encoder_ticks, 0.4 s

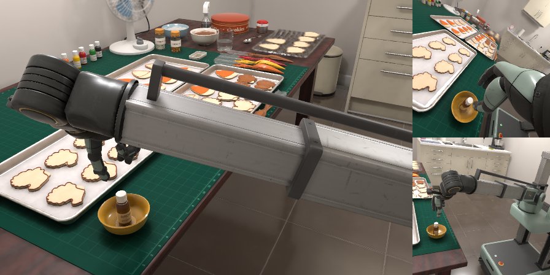R joints -22 104 210 204 -41 -112 98, 808 175 151, 4 -5 -100, 3 -100 5, 41, tips 15 19 124, 24 75 125, 7 75 125, -10 40 66. Torso joints 393. Camera 407 583 535, 40 -76 -51, -88 -47 0
1799,3230,210,204,1580,776,3157,41,15,19,124,24,75,125,7,75,125,-10,40,66,393

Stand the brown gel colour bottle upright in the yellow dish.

done
